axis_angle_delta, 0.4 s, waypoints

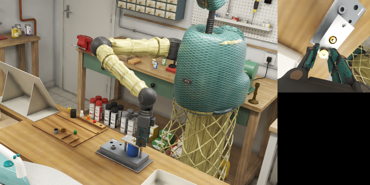R 690 109 143, 0 0 -100, -90 -44 0, 37. Camera 1878 1053 1042, -70 -59 -39, -67 74 9

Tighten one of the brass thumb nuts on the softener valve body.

position: 0.0 0.0 0.0; rotation: 0.00 0.00 1.00 46.7
